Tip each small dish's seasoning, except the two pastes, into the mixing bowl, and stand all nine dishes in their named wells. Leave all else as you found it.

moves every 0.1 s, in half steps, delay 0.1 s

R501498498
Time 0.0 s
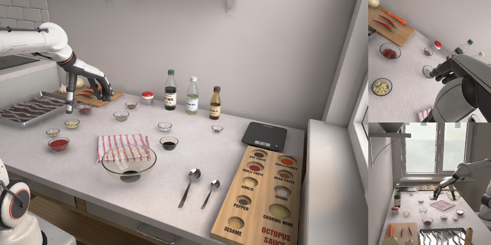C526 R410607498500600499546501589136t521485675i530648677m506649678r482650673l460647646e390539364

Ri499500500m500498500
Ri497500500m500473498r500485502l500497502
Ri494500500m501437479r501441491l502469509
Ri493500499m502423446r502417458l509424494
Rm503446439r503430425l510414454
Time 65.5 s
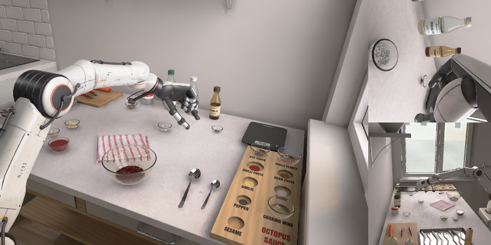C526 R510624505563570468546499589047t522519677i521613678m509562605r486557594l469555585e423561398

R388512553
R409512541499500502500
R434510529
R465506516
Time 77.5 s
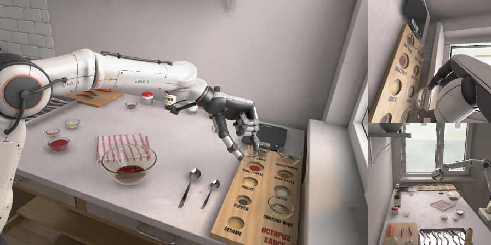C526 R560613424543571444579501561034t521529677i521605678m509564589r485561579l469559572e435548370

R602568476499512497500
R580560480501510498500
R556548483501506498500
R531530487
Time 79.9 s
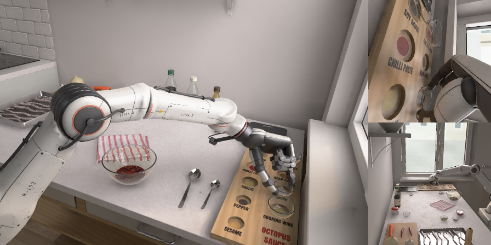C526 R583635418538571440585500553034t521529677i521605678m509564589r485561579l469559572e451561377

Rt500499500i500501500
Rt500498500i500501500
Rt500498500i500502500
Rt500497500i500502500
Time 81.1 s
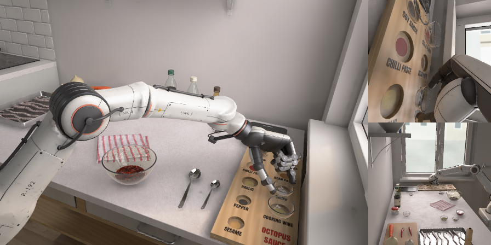C526 R581632419538571441584500554042t521522677i521611678m509561604r486559590l469557581e448559376

R425464533500490500500t500497500i501503500r500499502l500500502
R404466543500486500500r500499502l500500502
R391470548500484500500i500502500
R382474550500484500500
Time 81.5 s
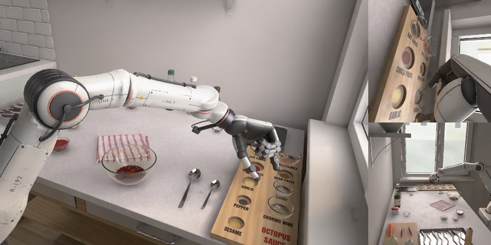C526 R567626426543571444580499560046t521520677i522613678m509562605r486557593l469556584e439552373

R379476553499482502500
R379480553499480502500
R380484551501478503500
R380486551500476504500
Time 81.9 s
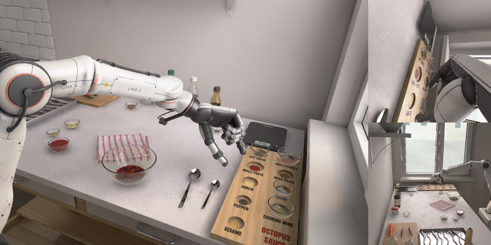C526 R543621437551570450571499571047t521519677i521614678m509562605r486557594l469556585e424544367

R380488551500476504500
R381492549499476502500
R378496550499474502500
R378496550500474504500
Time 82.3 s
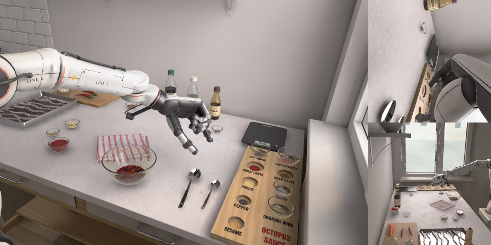C526 R514618451561570462554499584047t521519677i521614678m509562605r486557594l469556585e411539358

R380498551500474504500
R382498550501474503500
R382500550501472503500
R381500549500472504500
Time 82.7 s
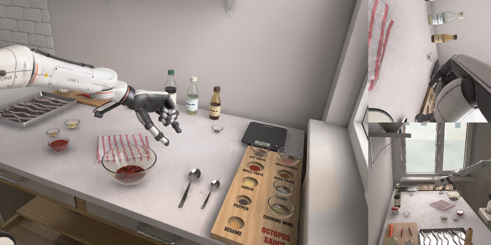C526 R492617461566570473539499592047t521519677i521614678m509562605r486557594l469556585e407538353

R381500549500472504500
R380502551501472503500
R382502550501472503500
R382502550501472503500
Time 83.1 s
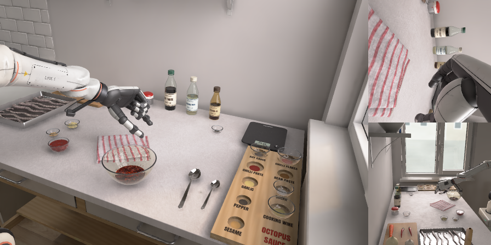C526 R463618474571570489516500599047t521519677i521614678m509562605r486557594l469556585e403538350

R382504550501472503500
R384506551499474502500
R383508553499474502500
R382508552501474503500
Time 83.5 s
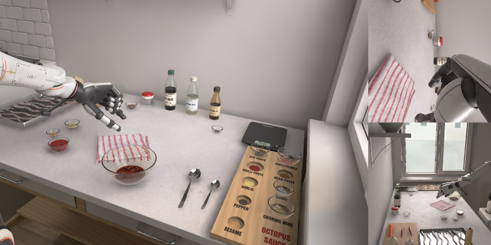C526 R438619486572570502496500600047t521519677i521614678m509562605r486557594l469556585e401538354

R382512550501474503500
R384512551501476503500
R386516552501478503500
R386518552501478503500
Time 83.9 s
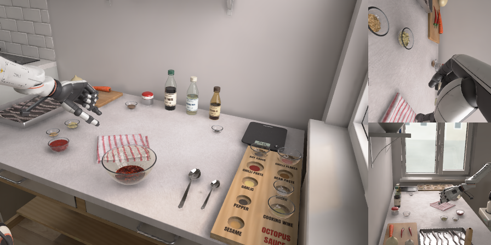C526 R416621496570570514481500598047t521519677i521614678m509562605r486557594l469556585e399539359

R389520551501478503500
R395518548501482503500
R412516541501486503500
R434514529501488503500
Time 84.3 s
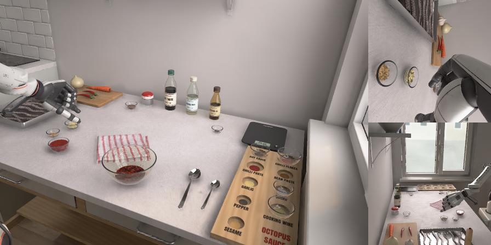C526 R390626509567570524466501594047t521519677i521614678m509562605r486557594l469556585e392543371

R461510519
R482504509502496501500
R495500502
R500498500
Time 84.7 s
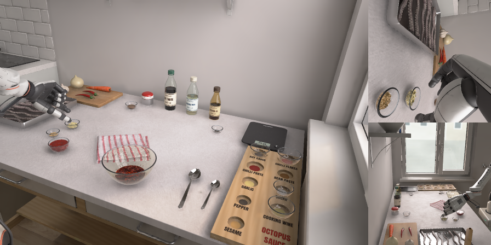C526 R382628513566570526462501593047t521519677i521614678m509562605r486557594l469556585e390545374

hold
hold
hold
R504510500
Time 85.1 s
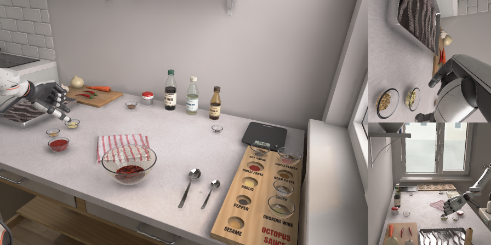C526 R382628513566571527462500592047t521519677i521614678m509562605r486557594l469556585e390545374

R506520501
R510530503
R510528503
R510526503
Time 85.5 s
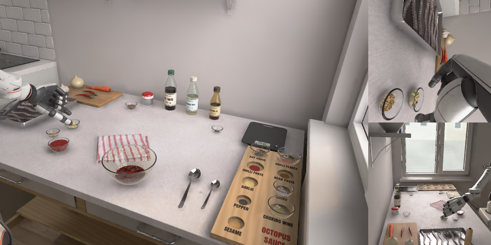C526 R383633513566571527462500592047t521519677i521614678m509562605r486557594l469556585e390546376

R506520501502498501500t500503500i500497500
R504514500t500505500
R503506499t501509500i501493500m500500497r500500497l501500498
Rt500502500i500498500m499500500r500500501l501500500
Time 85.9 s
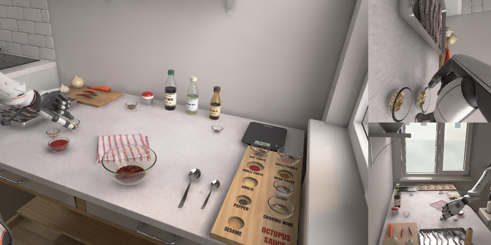C526 R385637514565571528461500592044t521522677i521611678m509562605r486557594l469556585e390546377

R501498498t500498500i500501500m500500501r500500501
Rt500501500i500498500
Rt500505500i500496500
hold
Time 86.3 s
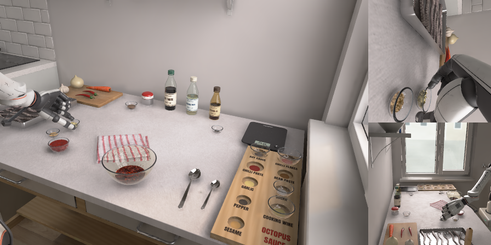C526 R385637514565571528461500592039t522525677i522608678m509562606r486557594l470556584e390546377

Rt500505500i500496500
Rt500502500i500498500
Rt500507499i501493499m500500497r500500497l500500498
Rt500511498i501489498m500499495r500500496l501500496
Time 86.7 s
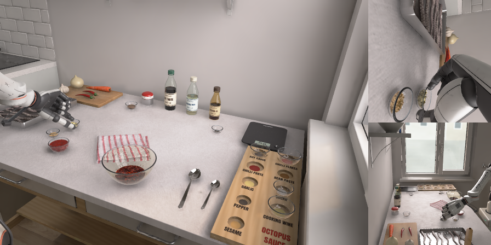C526 R385637514565571528461500592035t522528677i521606678m509562605r486557594l470556584e390546377

Rt501512498i501488498r500500496
Rt501513498i501487498m500500495r500500496l501501496
R501492498m500500495r500500496l501501496
R501484498r500501496
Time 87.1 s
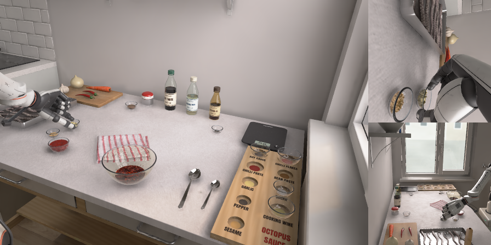C526 R385637514565571528461500592032t522529677i522605678m509562599r486557588l470557579e390546377

R502472496m500500496r500501496l500501497
R502464496m500500496r500501496l500501497
R501456498
R501456498m500501496r499501497l500501497
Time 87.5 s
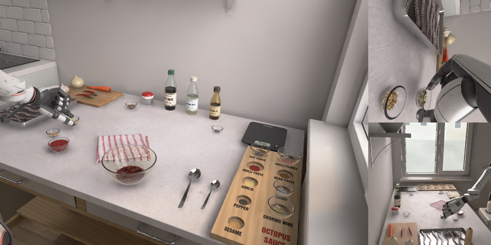C526 R385632514565571528461499592032t522529677i522605678m509562594r486558584l470558576e390545376

R501472498
Rm500501497r499502498l500501498
R501498498m500502498r500502498
hold
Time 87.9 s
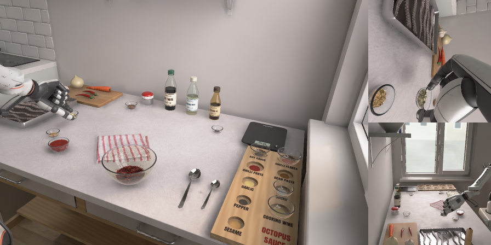C526 R385627514565571528461500592033t522529677i522605678m509563590r486559581l469559573e391544374

hold
R505494494500502500500
R510486489500504500500
R525470477500506500500
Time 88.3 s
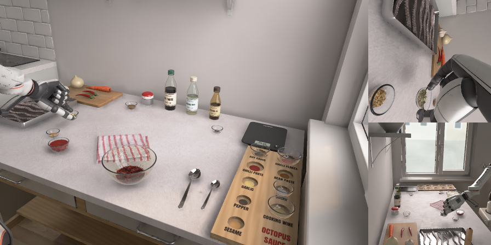C526 R385627514565571527462500592034t522529677i522605678m509564589r486560580l469559572e391544374

R541454463500512500500
R559440445500518500500
R572436433500522500500
R582438427499526502500
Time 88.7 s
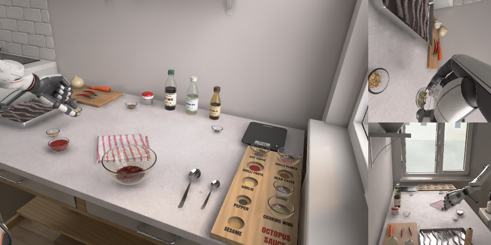C526 R395616504568571521471499596034t522529677i522605678m509564589r486560580l469559572e396540362

R585446425498530499500
R589456422498532499500
R590468420498534499500
R593480419498534499500
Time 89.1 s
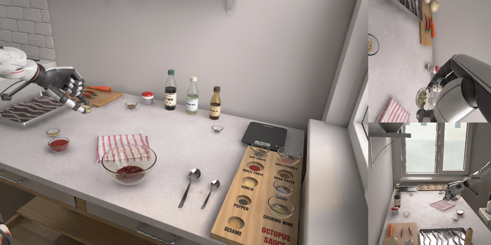C526 R414606488570571507492499600034t522529677i522605678m509564589r486560580l469559572e400538350

R595490418496534498500
R598498417496534498500
R596506417498534499500
R596512417498534499500
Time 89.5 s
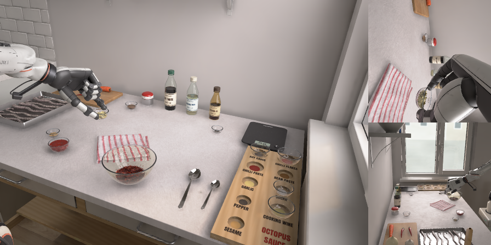C526 R434604469569572490516499599034t522529677i522605678m509564589r486560580l469559572e402537340

R596516417499532502500
R596524412503528513500
R592530412510524525500
R579530419513520536500
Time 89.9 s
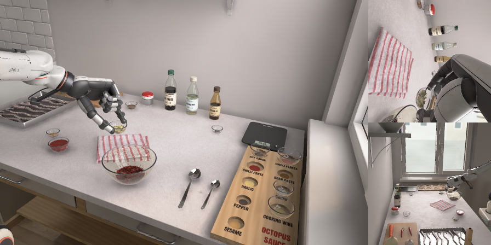C526 R453609451560577477536500593034t522529677i522605678m509564589r486560580l469559572e401538329

R563530429518516540500
R542524448520510539500
R526520462520506539500
R515518474519504537500
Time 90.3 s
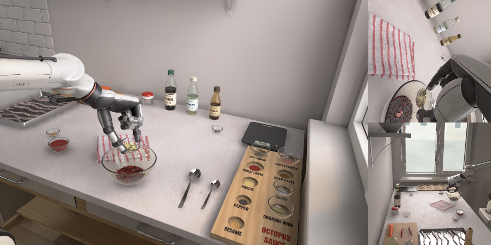C526 R464617437532593484545500589034t522529677i522605678m509564589r486560580l469559572e393540321

R507518481519502534500
R504520484518500536500
R504518484519500537500
R505518485520502539500
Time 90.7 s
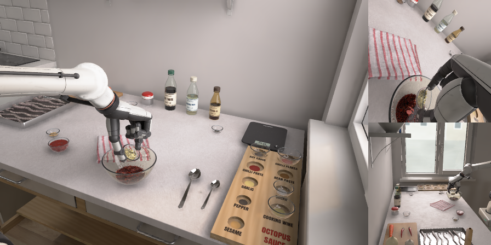C526 R464621434509599495546501589034t522529677i522605678m509564589r486560580l469559572e389540322

R505518485523502543500
R505518485525500548500
R507508486527500549500
R510498489526500551500
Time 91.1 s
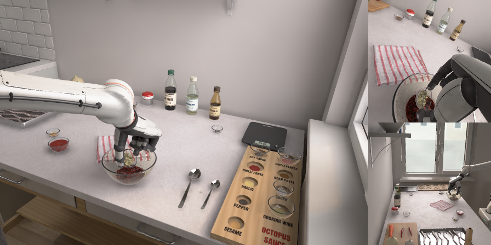C526 R463625432473595514546500589034t522529677i522605678m509564589r486560580l469559572e390539333

R510484494524500550500
R510476494524500550500
R509468496525500548500
R507466495526498551500
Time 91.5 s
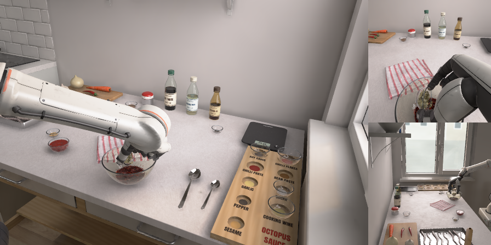C526 R464619431442575531547500588034t522529677i522605678m509564589r486560580l469559572e403537341

R506466496526498551500
R506470496524498550500
R504472497524498550500
R501474498524498550500
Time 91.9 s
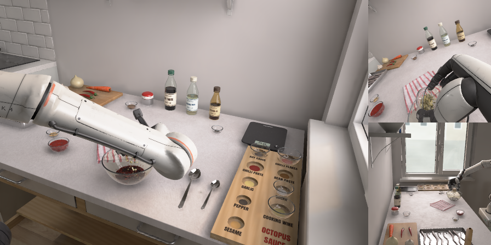C526 R464610431420543542547499588034t522529677i522605678m509564589r486560580l469559572e417539346

R499478497520498544500
R498484499516500535500
R498490499511500523500
R498496499505498512500
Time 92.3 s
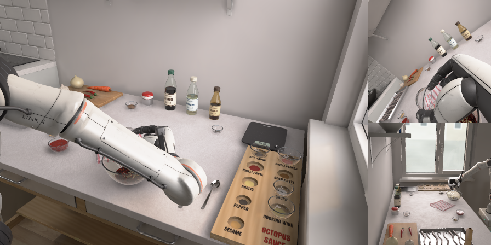C526 R464605431413515546547500588034t522529677i522605678m509564589r486560580l469559572e425540348

hold
R497498501
hold
hold
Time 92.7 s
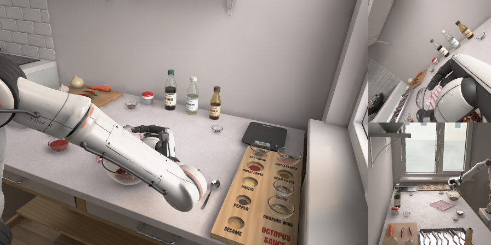C526 R464604431412509546546500589034t522529677i522605678m509564589r486560580l469559572e427541348

hold
hold
R497500501
hold
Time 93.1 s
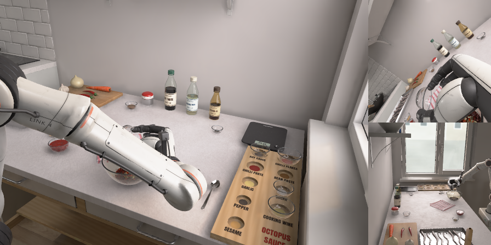C526 R464604431412509546546500589034t522529677i522605678m509564589r486560580l469559572e427541348

R497500501
R498500499
hold
hold
